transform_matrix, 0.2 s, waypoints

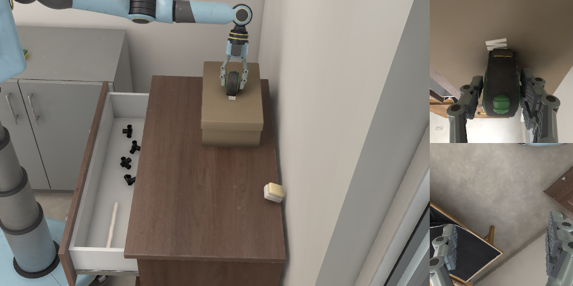R 379 -367 1099, 0 0 -100, 0 100 0, 104. L 431 680 1096, 28 -39 -88, 80 60 -1, 49. Camera 1317 -320 2174, -48 51 -71, 70 72 3
right matrix: -1.000 -0.001 -0.001 0.379 -0.001 1.000 0.001 -0.367 0.001 0.001 -1.000 1.099; gripper: 0.104
left matrix: -0.527 0.803 0.279 0.431 0.704 0.596 -0.385 0.680 -0.476 -0.007 -0.880 1.096; gripper: 0.049

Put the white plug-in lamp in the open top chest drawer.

left matrix: -0.526 0.803 0.280 0.431 0.703 0.596 -0.388 0.680 -0.479 -0.007 -0.878 1.096; gripper: 0.053
